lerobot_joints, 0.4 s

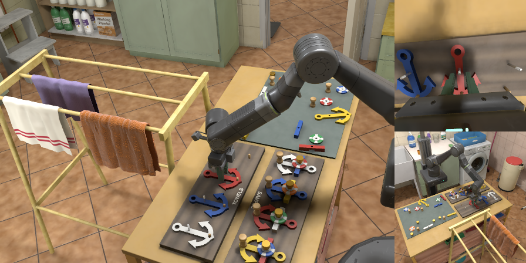R joints -23 63 61 0 56 22, 670 186 41, 0 0 -100, 2 -100 0, 25. Torso joints 537. Base. Camera 199 1127 1109, 39 -67 -64, -90 -41 -12
{"j1.pos": -22.8, "j2.pos": 63.0, "j3.pos": 60.9, "j4.pos": 0.0, "j5.pos": 56.0, "j6.pos": 21.9, "grip.pos": 23, "t1.pos": 537.5, "forward.pos": 0.0, "left.pos": 0.0, "turn_left.pos": 0.0}

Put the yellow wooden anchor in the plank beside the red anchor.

{"j1.pos": -21.3, "j2.pos": 56.1, "j3.pos": 65.0, "j4.pos": -0.1, "j5.pos": 58.7, "j6.pos": 19.5, "grip.pos": 27, "t1.pos": 537.5, "forward.pos": -0.1, "left.pos": 0.1, "turn_left.pos": 0.0}
